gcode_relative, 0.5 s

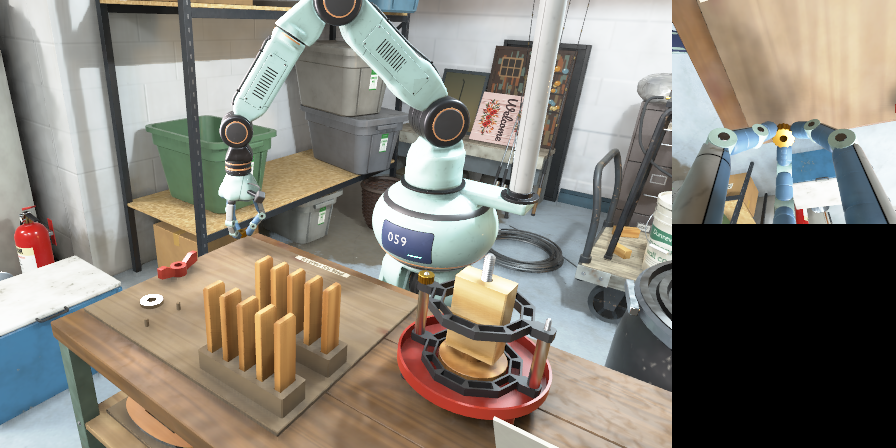R 369 -309 48, 0 0 -100, 74 -67 0, 18, tips 0 -17 145, 15 9 145, -14 9 145. Base. Camera 1121 528 549, -74 -54 -39, -60 80 4

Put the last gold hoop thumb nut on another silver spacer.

G91 G1 X15.2 Y105.1 Z54.0 A0.1 B-0.1 C30.2 S3.4
